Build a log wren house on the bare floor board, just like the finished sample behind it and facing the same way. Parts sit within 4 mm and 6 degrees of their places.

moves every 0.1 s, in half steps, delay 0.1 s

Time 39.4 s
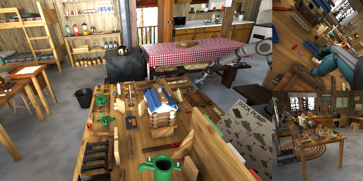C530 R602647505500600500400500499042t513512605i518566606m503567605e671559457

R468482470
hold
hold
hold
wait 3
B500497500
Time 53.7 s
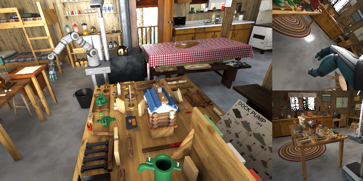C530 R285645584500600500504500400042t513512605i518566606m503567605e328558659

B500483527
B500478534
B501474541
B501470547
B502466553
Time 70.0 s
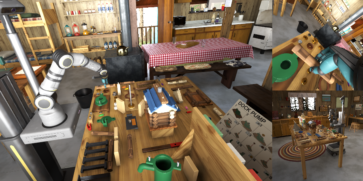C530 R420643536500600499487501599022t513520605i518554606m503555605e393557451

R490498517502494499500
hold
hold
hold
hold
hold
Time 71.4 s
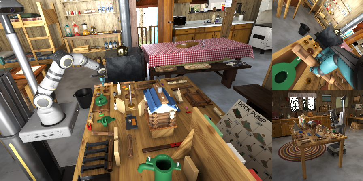C530 R411643544500600500485500599022t513520605i518554606m503555605e385558459

B461541499
B465537499
B473529499
B483517499
B493508500
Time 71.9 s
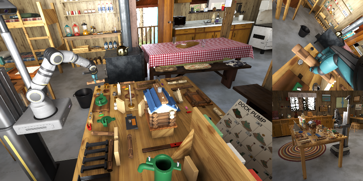C530 R392643559501600500485501599022t513520605i518554606m503555605e367558473

B499507500
B499512500
B498521500
B497529500
B496536500
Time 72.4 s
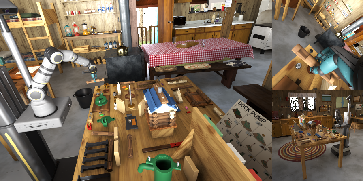C530 R391643566500600500485500599022t513520605i518554606m503555605e365558481

B495543500
B494550500
B493556500
B492560500
B492565501
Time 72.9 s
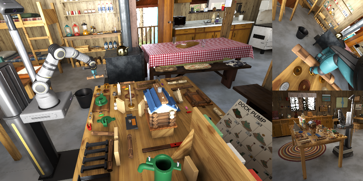C530 R383643594500600500485500599022t513520605i518554606m503555605e358558506

B492569501
B492572500
B491574500
B491575500
B491576500
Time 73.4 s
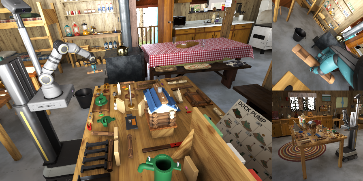C530 R375643627500600500485500599022t513520605i518554606m503555605e349558542

B491576500
B491575500
B491573500
B492571501
B492567501
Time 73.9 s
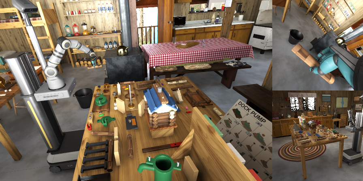C530 R365643664501600500485500599022t513520605i518554606m503555605e339558579

B493563500
B493558500
B494552500
B494546500
B495540500
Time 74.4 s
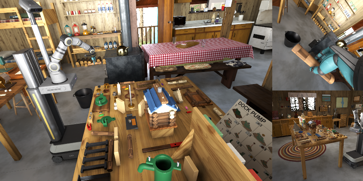C530 R357643694500600500485500599022t513520605i518554606m503555605e332558607

B496533500
B497525500
B498517500
B499509500
B500504499
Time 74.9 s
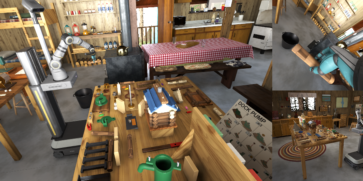C530 R355643704501600500485500599022t513520605i518554606m503555605e329558618

B500504494
B500508487
B500512480
B501517473
B501521465
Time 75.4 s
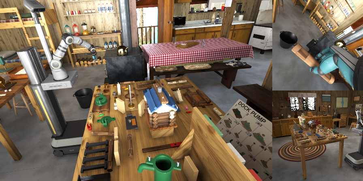C530 R360643704501600500490500600022t513520605i518554606m503555605e329558620

B501526458
B501530452
B501534447
B502537441
B502540435
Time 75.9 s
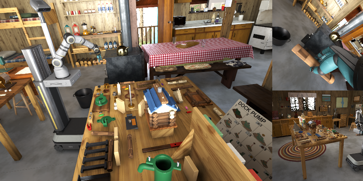C530 R376643704500600500508500600022t513520605i518554606m503555605e331558627

B503543430
B503546426
B504549422
B504551418
B504552415
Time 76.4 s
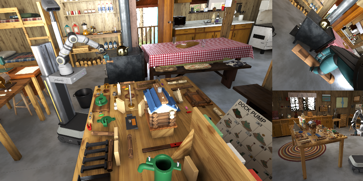C530 R400643698500600500534500594022t513520605i518554606m503555605e337558635

B504554413
B504555412
B505556411
B505556410
B505556409
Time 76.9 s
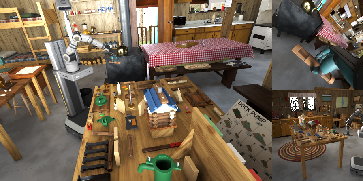C530 R426643683500600499561500579022t513520605i518554606m503555605e346558643

B504555410
B504555412
B504554413
B504552415
B504550419
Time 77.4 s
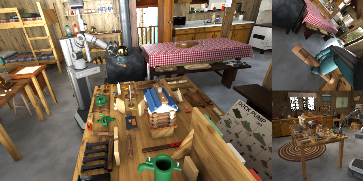C530 R446643661500600499583500556022t513520605i518554606m503555605e357558648

B504548423
B503546426
B503543430
B502540436
B502537442
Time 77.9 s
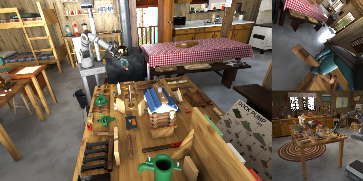C530 R456643639500600499594500533022t513520605i518554606m503555605e367558649

B502533447
B502529453
B501525459
B500521466
B500517473
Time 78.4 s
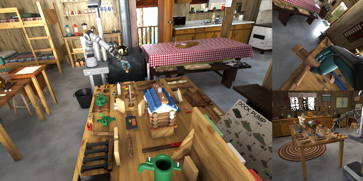C530 R460643624500600500598500518022t513520605i518554606m503555605e373558648

B500512481
B500507488
B500503494
B500503498
B500507500
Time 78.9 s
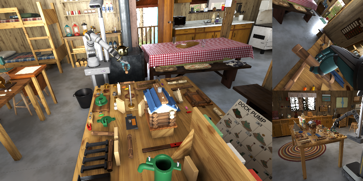C530 R460643621500600500599500513022t513520605i518554606m503555605e375558648

B500512501
B500517501
B500521500
B500526500
B500531500
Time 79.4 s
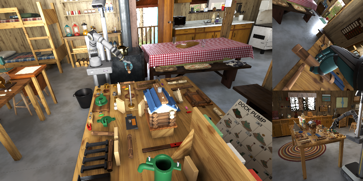C530 R471643622500600500599500514022t513520605i518554606m503555605e384558649

B500536500
B500541500
B500545500
Ri499486495 B500549500
B500553500
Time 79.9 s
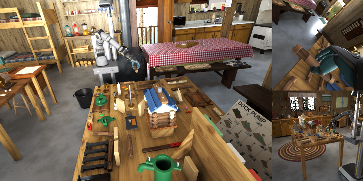C530 R490643625500600500599500514022t513520605i517554606m503555605e405558652

B500557500
B500560500
B500563500
B500566500
B500569500
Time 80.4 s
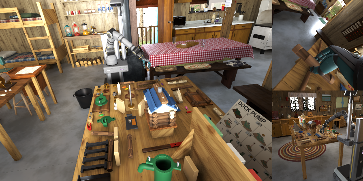C530 R524643629500600500599500514022t513520605i517554606m503555605e436558656

B500572500
B500574500
B500576501
B500577501
B500578500
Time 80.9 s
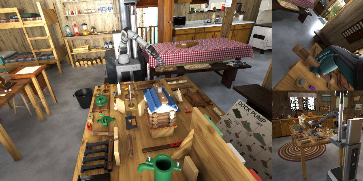C530 R559643633500600500599500514022t513520605i517554606m503555605e474558660

B500579500
B500580500
B500581500
B500581500
B500580500
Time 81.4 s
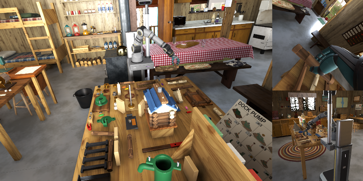C530 R604643639500600500599500514022t513520605i517554606m503555605e514558666

B500579500
B500578500
B500577500
B500575500
B500573500
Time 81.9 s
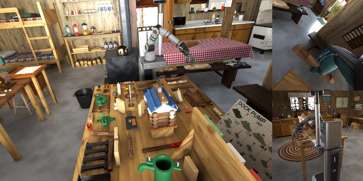C530 R639643644500600500599500514022t513520605i517554606m503555605e554558671

B500571500
B500569500
B500566500
B500562500
B500559500
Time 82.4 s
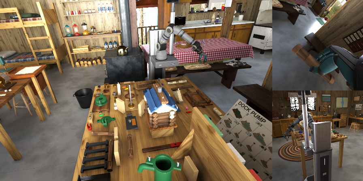C530 R676643648500600500599500514022t513520605i517554606m503555605e588558675

B500556500
B500552500
B500548500
B500544500
B500540500
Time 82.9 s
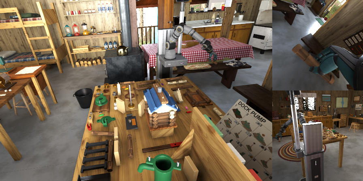C530 R699643651500600500599500514022t513520605i517554606m503555605e614558678

B500535500
B500530500
B500525500
B500520500
B500516500
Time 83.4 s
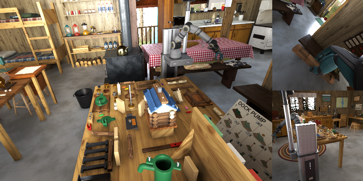C530 R714643653500600500599500514022t513520605i517554606m503555605e628558680

B500511500
B500506500
B500503499
B500504494
B500508486
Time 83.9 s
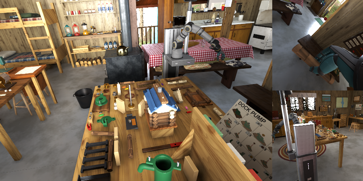C530 R717643653500600500599500513022t513520605i517554606m503555605e632558681

B500514479
B500519472
B501524465
B501528457
B502532451
